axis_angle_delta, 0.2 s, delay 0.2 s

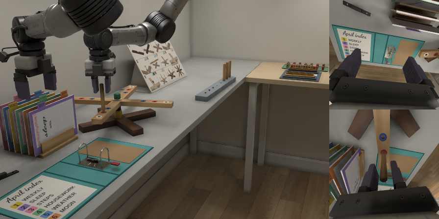R 290 193 183, 0 0 -100, -93 -38 0, 30. L 330 448 239, 0 0 -100, 0 -100 0, 94. Base. Camera -456 1215 518, 42 -85 -32, -90 -44 -2

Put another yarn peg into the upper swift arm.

right position: -0.4 -2.4 4.8; rotation: -0.13 -0.08 -0.99 2.2
left position: 0.0 0.0 0.0
base: 0.0 0.0 0.0
